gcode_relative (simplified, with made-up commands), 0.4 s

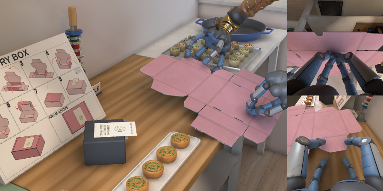R 730 -231 57, 23 83 -51, 74 -49 -46, 90, tips 0 -55 179, 55 0 179, 0 54 179, -54 0 179. L 445 -28 15, 65 0 -76, -55 70 -46, 0, tips 0 6 178, 10 -2 179, -1 -10 179, -11 -1 180. Base. Camera 158 1192 647, 45 -78 -43, -87 -50 -1

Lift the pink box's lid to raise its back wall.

T1 G91 G1 X0.4 Y34.6 Z0.3 A0.0 B0.0 C0.0 S90.1
T2 G91 G1 X-0.2 Y0.0 Z0.7
T2 M100 (thumb) 0.0 17.7 11.0
T2 M100 (index) 25.4 -0.6 17.7
T2 M100 (middle) -0.6 -25.1 17.8
T2 M100 (ring) -25.4 0.3 18.4
